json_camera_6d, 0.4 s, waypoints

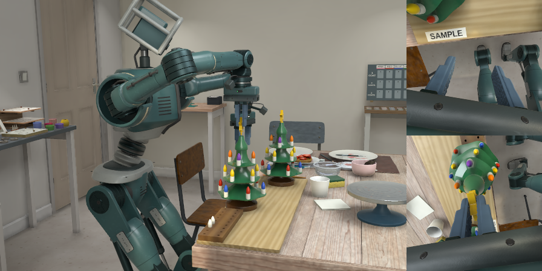R 127 -43 1539, 1 98 18, -95 -4 31, 10. L 156 30 1811, 1 98 18, -62 15 -77, 55. Base. Camera 535, -2 -98 -18
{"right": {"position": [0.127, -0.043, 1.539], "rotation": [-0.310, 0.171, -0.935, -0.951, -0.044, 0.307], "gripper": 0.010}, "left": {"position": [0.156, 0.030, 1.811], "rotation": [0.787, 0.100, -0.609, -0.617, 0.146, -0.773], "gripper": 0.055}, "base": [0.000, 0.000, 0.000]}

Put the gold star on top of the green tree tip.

{"right": {"position": [0.127, -0.034, 1.541], "rotation": [-0.315, 0.170, -0.934, -0.949, -0.044, 0.312], "gripper": 0.007}, "left": {"position": [0.156, 0.030, 1.811], "rotation": [0.787, 0.100, -0.609, -0.617, 0.146, -0.773], "gripper": 0.055}, "base": [0.000, 0.000, 0.000]}
